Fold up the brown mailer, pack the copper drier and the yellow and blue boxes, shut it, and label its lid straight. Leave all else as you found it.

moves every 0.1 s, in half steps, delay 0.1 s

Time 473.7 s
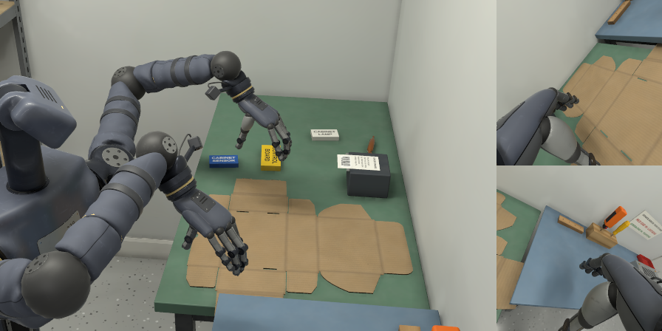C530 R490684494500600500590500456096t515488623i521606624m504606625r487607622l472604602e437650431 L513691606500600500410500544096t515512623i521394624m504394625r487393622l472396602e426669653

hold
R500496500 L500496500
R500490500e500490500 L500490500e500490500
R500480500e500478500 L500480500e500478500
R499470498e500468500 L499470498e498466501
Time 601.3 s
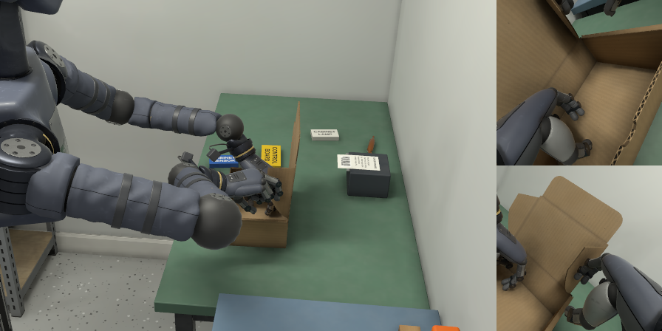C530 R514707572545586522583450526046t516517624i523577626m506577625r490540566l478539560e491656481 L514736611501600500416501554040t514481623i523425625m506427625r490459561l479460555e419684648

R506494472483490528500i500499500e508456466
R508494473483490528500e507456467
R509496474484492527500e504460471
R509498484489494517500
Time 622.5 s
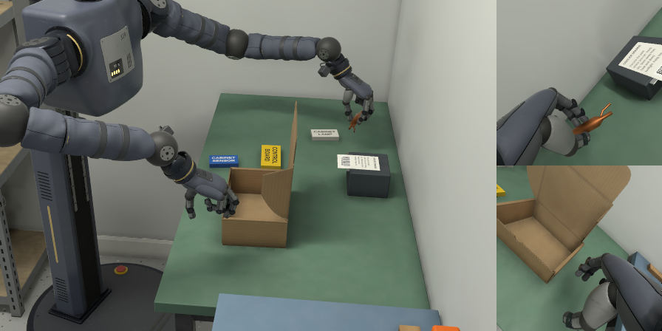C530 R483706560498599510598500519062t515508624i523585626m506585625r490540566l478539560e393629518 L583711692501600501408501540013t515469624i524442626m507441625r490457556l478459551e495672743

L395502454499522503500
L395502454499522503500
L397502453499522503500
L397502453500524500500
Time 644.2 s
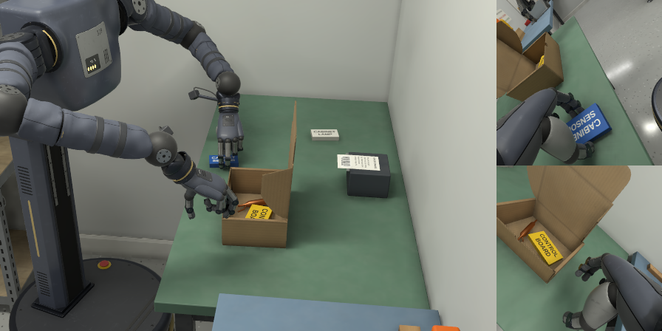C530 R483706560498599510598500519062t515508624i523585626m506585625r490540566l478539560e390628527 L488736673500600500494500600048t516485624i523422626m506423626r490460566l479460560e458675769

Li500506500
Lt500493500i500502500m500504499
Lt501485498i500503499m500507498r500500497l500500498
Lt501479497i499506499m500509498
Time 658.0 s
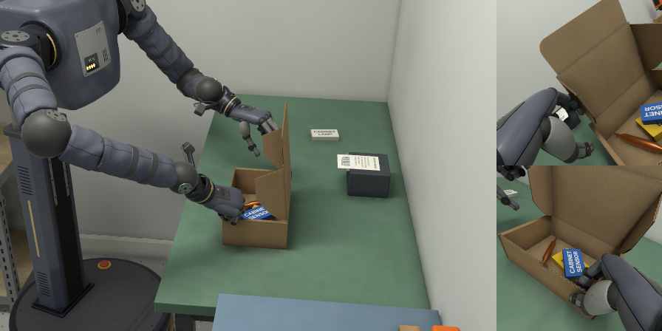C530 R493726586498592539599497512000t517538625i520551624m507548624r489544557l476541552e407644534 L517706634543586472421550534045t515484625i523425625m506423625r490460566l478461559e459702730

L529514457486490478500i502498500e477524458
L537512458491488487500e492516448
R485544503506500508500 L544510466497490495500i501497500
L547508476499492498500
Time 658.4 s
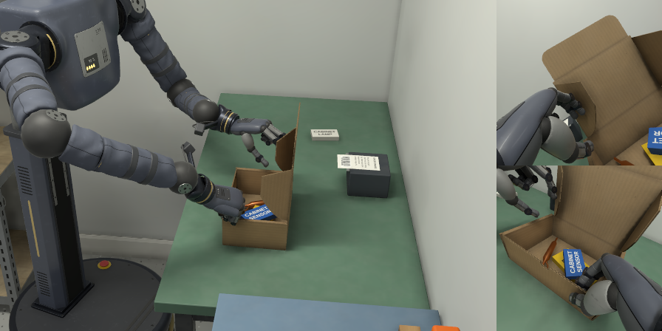C530 R493726586498592540599497512000t517539624i520551624m507548624r490544557l476541552e407644534 L523707625559574467429566522045t515484625i525425625m506423625r490460566l478461559e454707722

L534506487i500496500
hold
Li499496500
L503504498
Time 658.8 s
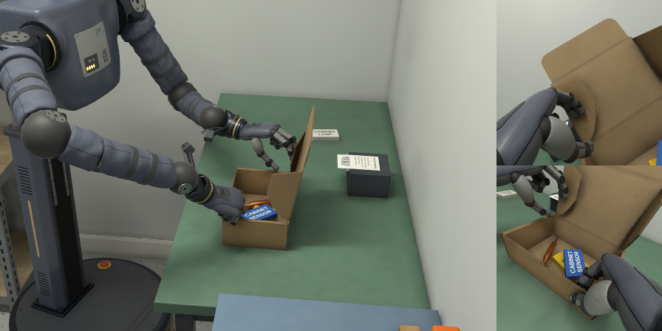C530 R493726586498592540599497512000t517539624i520551624m507548624r490544557l476541552e407645534 L528708623561573468429567519045t515484625i525424625m506423625r490460566l478461559e456707717

L488504503503502501500
L470504513503506501500
L464502522502510503500i500497501
L469500526504512507500i500498501
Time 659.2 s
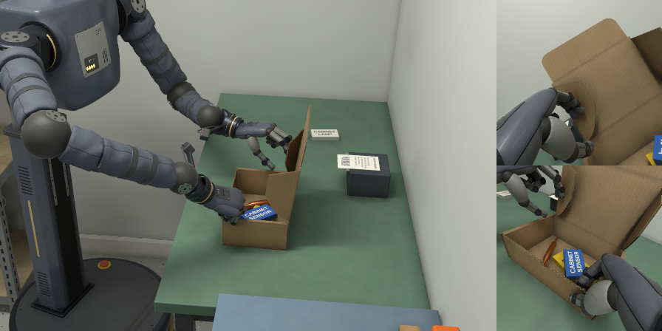C530 R493726586498592540599497512000t517539624i520551624m507548624r490544557l476541552e407645534 L524708625560573468429567521046t515484625i524422625m506423625r490460566l478461559e454707720

L482498527510510515500i500499501e521480542
L489496524516508523500
L496494522519508528500i500501500
L499494524520510530500i500502500
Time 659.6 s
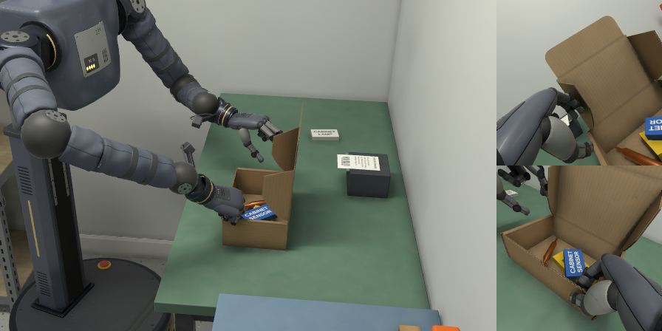C530 R493726586498592540599497512000t517539624i520551624m507548624r490544557l476541552e407645534 L518706631550581469425558530047t515484625i523420626m506423625r490460566l478461559e457704729

L505494526521510527500
L511496527521508527500i500502500
L512496526522508526500
L514496524521508524500
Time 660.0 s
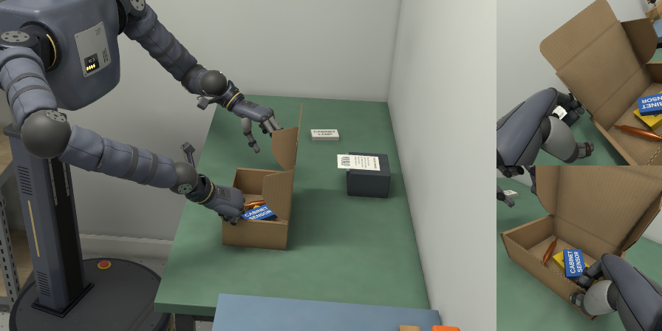C530 R493726586498592540599497512000t517539624i520551624m507548624r490544557l476541552e407645534 L517705638531593479417537543046t515484625i523422626m506423625r490460566l478461559e465697732

L512498514513506516500
hold
hold
hold
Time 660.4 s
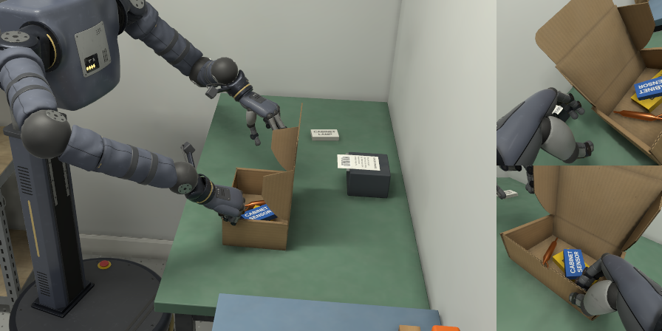C530 R493726586498592540599497512000t517539624i520551624m507548624r490544557l476541552e407645534 L518704642519597487416523549046t515484625i523423626m506423625r490460566l478461559e470692733

hold
hold
L504504495
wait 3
L502500511504510507500
L501498523508516509500
L505498518507512507500
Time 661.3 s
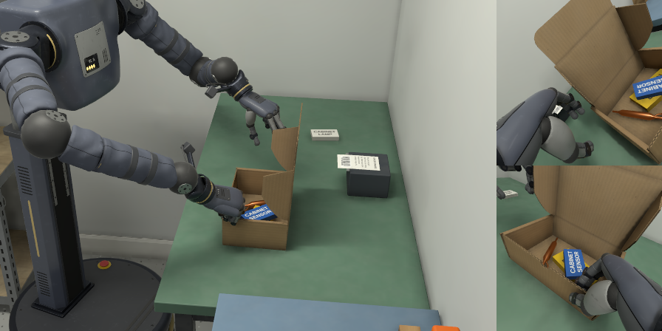C530 R493726586498592540599497512000t517539624i520551624m507548624r490544557l476541552e407645534 L517704643517598488417521552046t515484625i523423626m506423625r490460566l478461559e471692734

L505502504
hold
hold
L513506484498498497500e502500496
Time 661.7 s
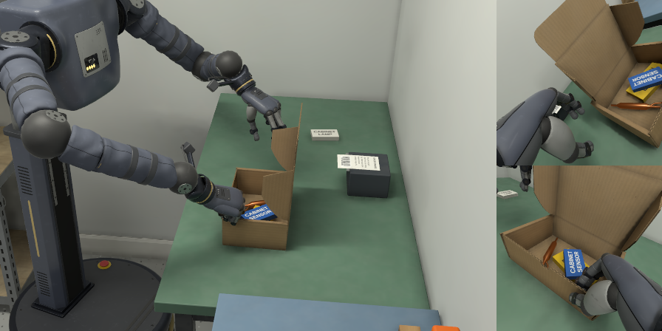C530 R493726586498592540599497512000t517539624i520551624m507548624r490544557l476541552e407645534 L517703646514598490419517557046t515484625i523423626m506423625r490460566l478461559e472689737

L522508471493496493500
L524508467492496491500
L522510468492496491500
L511512466487494487500
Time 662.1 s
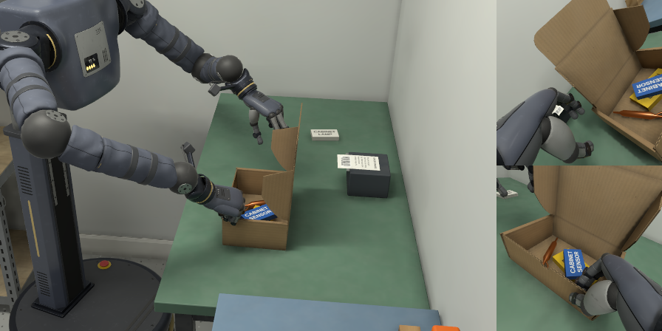C530 R493726586498592540599497512000t517539624i520551624m507548624r490544557l476541552e407645534 L520704642519597486419523554046t515484625i523423626m506423625r490460566l478461559e472690735

L499514467481492482500
L497514466477492477500
L501512466478490474500
L507514464481490474500i501500499
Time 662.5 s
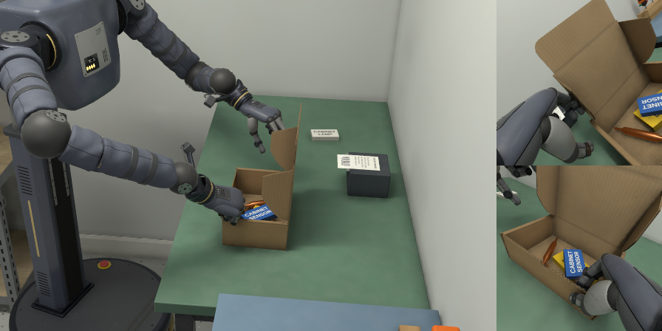C530 R493726586498592540599497512000t517539624i520551624m507548624r490544557l476541552e407645534 L521705635532591475421540546046t515484625i523423626m506423625r490460566l478461559e466697732

L512514463481492474500
L519514463481492474500
L523514463483490478500i501498500
L529512464488490486500i500497501
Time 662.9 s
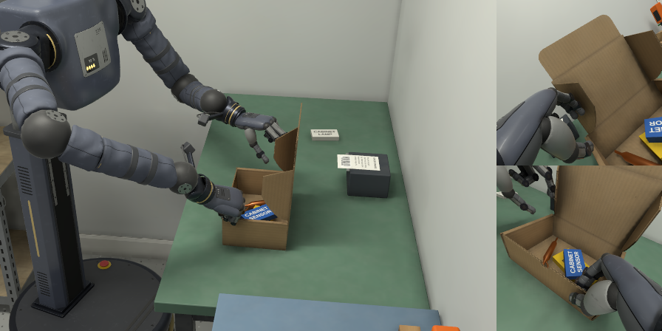C530 R493726586498592540599497512000t517539624i520551624m507548624r490544557l476541552e407645534 L523707628551579465428561533045t515484625i524425625m506423625r490460566l478461559e456705726

L534510465497490495500i500496501e501506454
L543506471500492500500e518496462
L544506480e519492471
L531506489501498502500i501497500m500499500e512494485
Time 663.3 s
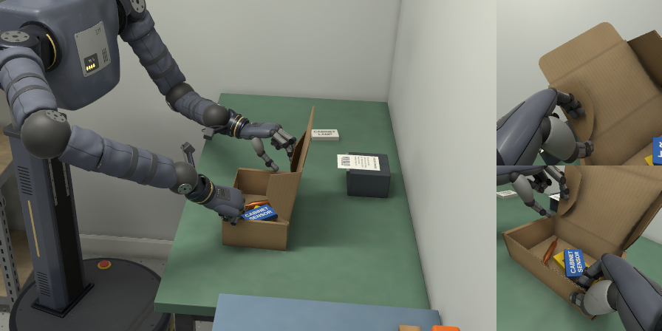C530 R493726586498592540599497512000t517539624i520552624m507549624r490544556l476541552e407645534 L529708621558573464430567524045t515484625i523424625m506424625r490460566l478461559e454707717

Le506498494
Lm500496501
hold
Lm500496501
Lm500495501
Li500499500
L504504499m500494501
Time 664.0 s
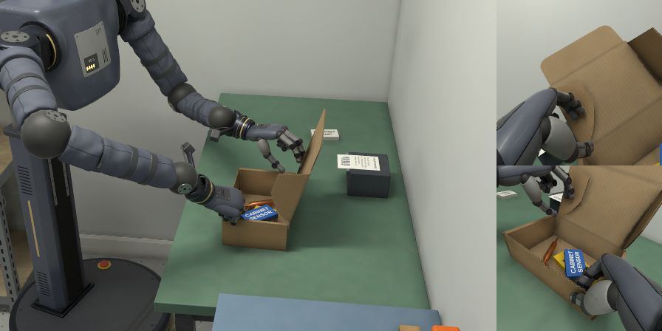C530 R493726586499592540599497511000t517539624i520552624m507549624r490544556l476541552e407645534 L532708620558573465430567524045t515484625i524422625m506425625r490460566l478461559e455707715

L487504506500502500500
L470504513500504500500
L465504523504508502500i499500500
L469502530508512504500m500501500
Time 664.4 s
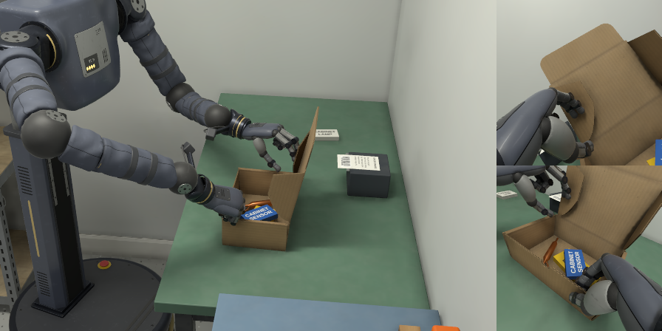C530 R493726586499592540599496511000t517539624i520552624m507549624r490544556l476541552e407644534 L528708622558573464430567525048t515484625i524422625m506420626r490460566l478461559e453708718

L479498531512512514500m500503500e524478554
L490496528516508523500e544466541
L498494526521508527500
L501494526522508529500i500500501
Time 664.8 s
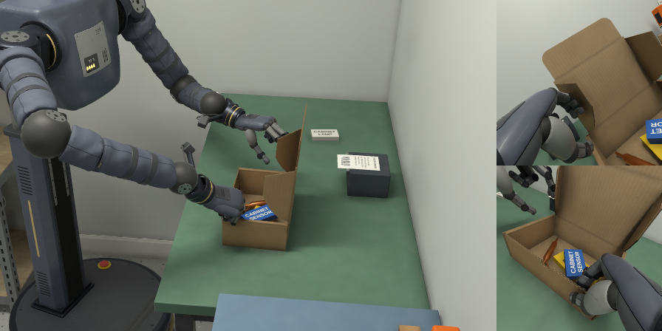C530 R493726586499592540599497511000t517539624i520552624m507549624r490544556l476541552e407645534 L522707629549580466427559535047t515484625i523422625m506422626r490460566l478461559e457704728

L505494526522510526500
L511494527522510526500i501501500
L515494526524510525500
L516496523523508523500
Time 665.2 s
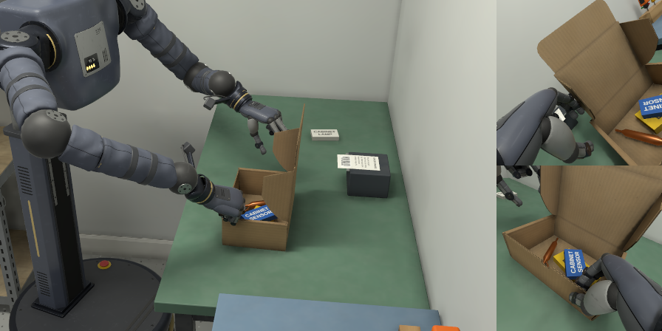C530 R493726586499592540599497511000t517539624i520552624m507549624r490544556l476541552e407644534 L521705636530593477420537548046t515484625i523422626m506423626r490460566l478461559e467695732

L512500514513506516500
L507502503504502507500
hold
hold
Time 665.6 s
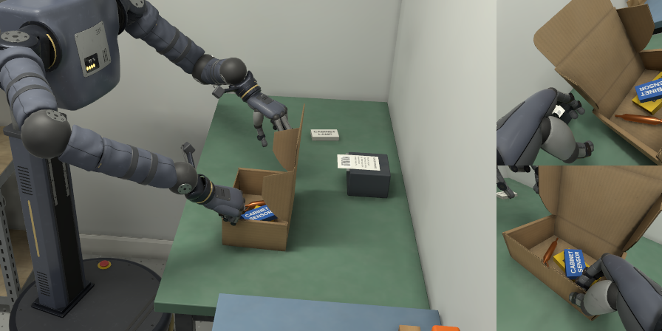C530 R493726586499592540599497511000t517539624i520552624m507549624r490544556l476541552e407644534 L522704640518597485419523554046t515484625i524423625m506423626r490460566l478461559e472690733

L504484495496490491500t500495500i500505500m500505500
L506460494492480481500m500506500
L507444493491480482500t500494500i500505500m500506500
L513434491494482487500t500495500i500504500m500504500
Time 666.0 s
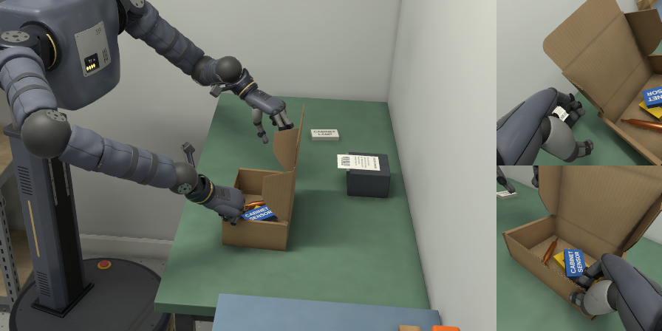C530 R493726586499592540599497511000t517539624i520552624m507549624r490544556l476541552e407644534 L523699640526595484417531547039t515481625i524427625m506426626r490460566l478461559e472691732

L522420490497486492500t501492498i499504499m500504498r500500499
L531410484501490497500t500498500i500502500m500501500e545464456
L539412476500488500500e550454442
L549420470501484502500
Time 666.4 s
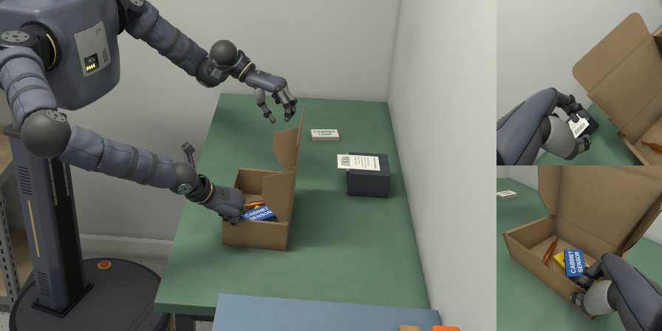C530 R493726586499592540599497511000t517539624i520552624m507549624r490544556l476541552e407644534 L526682639535593484415538537028t515474624i524431625m506431625r490460566l478461559e478688724

L559428463501480502500
L561434455500478500500r500500501
L543456435500480500500
L522478413500486500500
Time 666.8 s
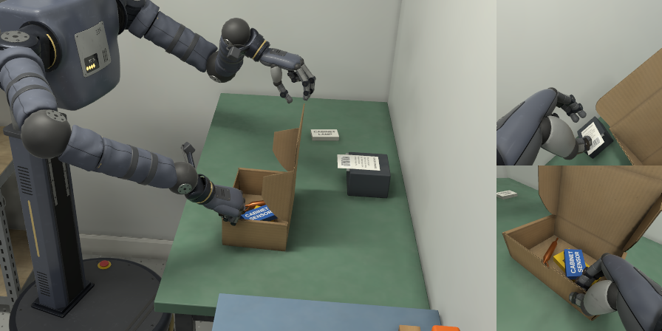C530 R493726586499592540599497511000t517539624i520552624m507549624r490544556l476541552e407644534 L537665632536593489411537525031t515476625i524431625m506430626r490460566l478461559e487677707

L506494400502492499500
L499500402502496499500
L501504437
L503506476
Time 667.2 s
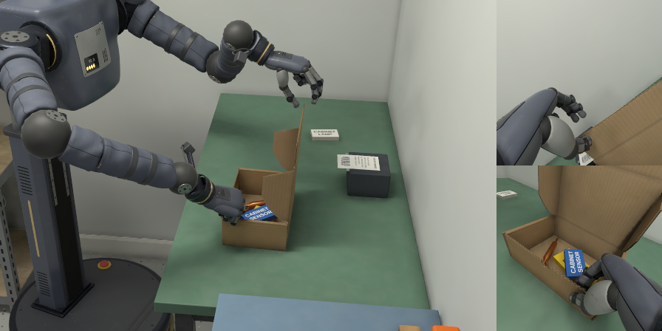C530 R493726586499592540599497512000t517539624i520552624m507549624r490544556l476541552e407644534 L539661613537593493409537518031t515476625i524431625m506430626r490460566l478461559e487670688

hold
hold
hold
hold
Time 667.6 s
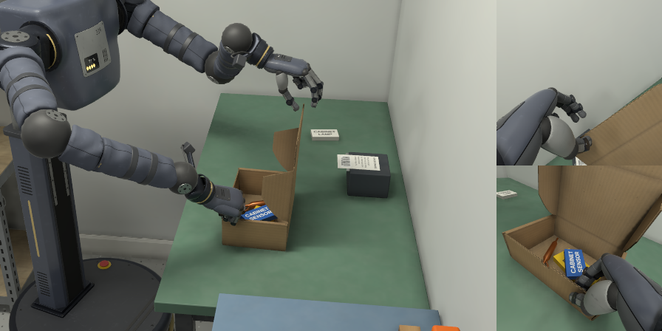C530 R493726586499592540599497511000t517539624i520552624m507549624r490544556l476541552e407644534 L538661611537593493409538518031t515476625i524431625m506430626r490460566l478461559e486669686

L507506496
L508506494
hold
hold
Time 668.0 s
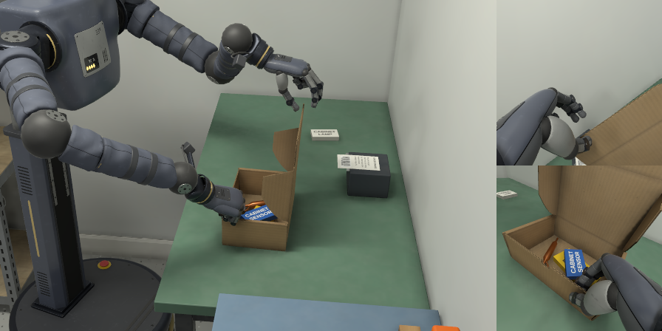C530 R493726586499592540599497512000t517539624i520552624m507549624r490544556l476541552e407644534 L538661611537593492409538518031t515476625i524431625m506430626r490460566l478461559e486669686

hold
L504532495t500493500i500505500m500506500e498512511
L502554496e494522516
L503542498i500506500m500506500
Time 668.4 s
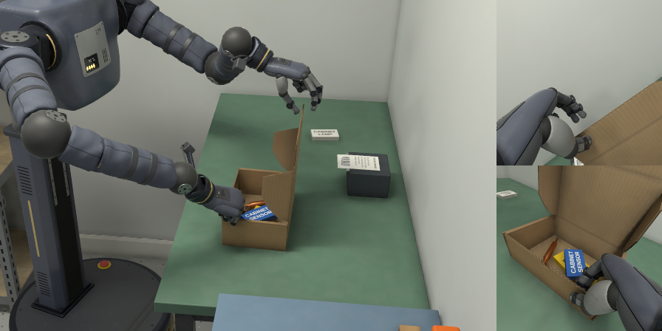C530 R493726586499592540599497512000t517539624i520552624m507549624r490544556l476541552e407644534 L538665611537593493409538518025t515473625i524433626m506433626r490460566l478461559e486670686

L505516497t500494500i500506500m500506500
Lt500494500i500506500m500506500
L507506496t500494500i500506500m500506500
Lt500494500i499506500m500506500
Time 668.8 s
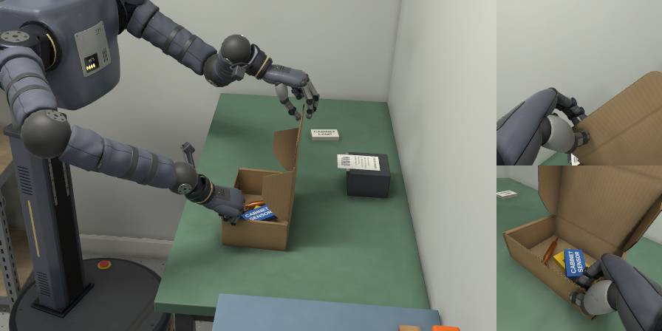C530 R493726586499592540599497512000t517539624i520552624m507549624r490544556l476541552e407644534 L538668611537593492409538518011t515466625i524440626m506440626r490460566l478461559e485673688

Lt500494500i499506500m500506500
Lt500493499i500506499m500506499
Lt501492497i499504498m500504498r500500499
Lt502478491i498510496m499509495r500500497l500500498
L502506496500500500500t504467483i496515493m499514491l501500497
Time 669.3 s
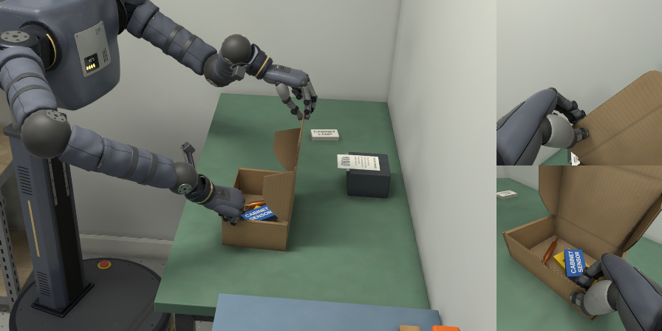C530 R493726586499592540599497512000t517539624i520552624m507549624r490544556l476541552e407644534 L538668611537593492409538518001t515462625i524446626m506446626r490460566l478461559e485672688

L484506498498498489500t505464481i496517492m498516491r500500497
L467508501496498479500i496518491m500516490r500500497l501499497
L457514504495500474500r500500497
L456522503496500472500t505467482r500500497l500500498
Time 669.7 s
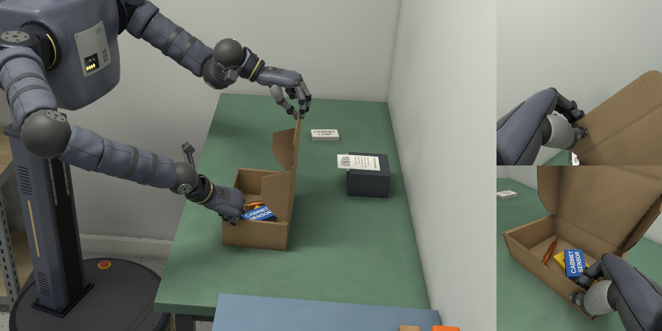C530 R493726586499592540599497512000t517539624i520552624m507549624r490544556l476541552e407644534 L534668611544589491412545517000t515459624i522446625m506447625r490460563l479461556e484676690

L462532504495500467500r500500497l500500498
L468540502495500467500
L475548502495500467500t505469483i500520491m499518490r500499497l500499498e483534535
L483554499495498467500e483532535
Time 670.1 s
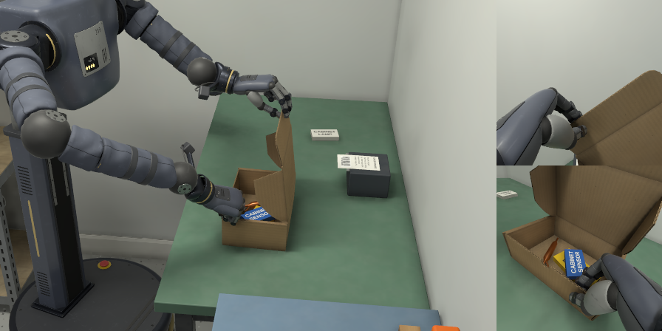C530 R493726586499592540599496512000t517539624i520552624m507549624r490544556l476541552e408645534 L524670613565575487426566514000t514457623i519445625m505445625r491460559l479460554e480684696

L492560498495498467500t505469483i499520491m499518490l500499498e481530532
L497566495495500467500i495520491r499499499e480528528
L503568493495500467500e482524524
L504560492496500469500t504468482i493518492r499499499l500499499
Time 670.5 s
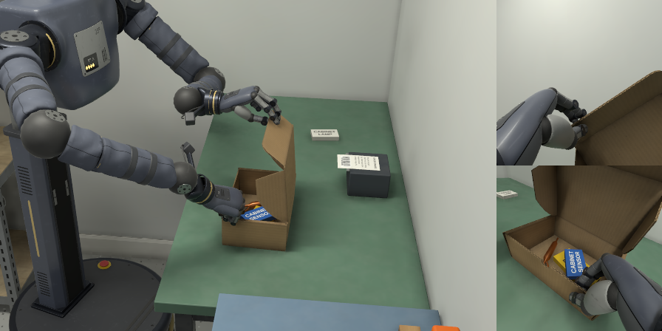C530 R493726586499592540599497512000t517539624i520552624m507549624r490544556l476541552e407645534 L520676614582554484447584509000t516457623i527445626m507445625r490459557l478459552e477689703

L507542493499500481500
hold
Li497516492m499517491r500498499
hold
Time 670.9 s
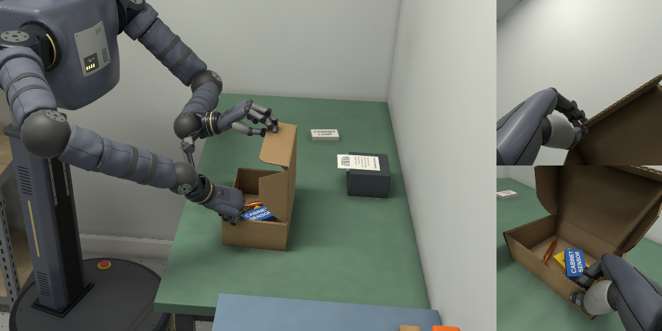C530 R493726586498592540599497512000t517539624i520552624m507549624r490544556l476541552e407645534 L519681614590539482462592507000t515458624i523446625m506445625r490458556l478458551e475692704

Lt503473487i497512495m499513494r500499500
L507518493504502509500t501490497i497505499m500504499r500501500
L506518494504502517500t500501500i499499500m501499500
L504518495505500518500t500502500i499498500m501498500r500501500
